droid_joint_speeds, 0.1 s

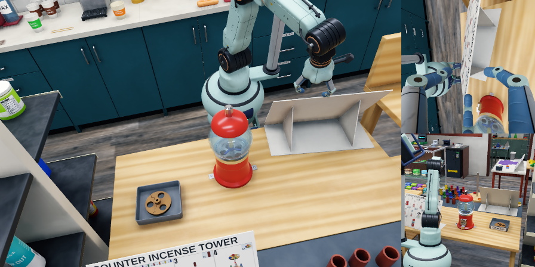R joints -18 7 87 14 91 50, 352 186 332, -35 20 -92, 77 -50 -40, 68, tips 0 -42 147, 36 21 146, -36 21 146. Torso joints 143. Base. Camera 1082 -255 939, -71 3 -70, 16 98 -12

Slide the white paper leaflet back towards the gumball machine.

[-0.27, 0.41, -0.35, -0.02, 0.20, -0.34, 0.52, 0.000, 0.000, 0.000, 0.000, 0.000, 0.000, 0.000, 0.000, 0.000, 0.000, 0.000, 0.000, 0.00]
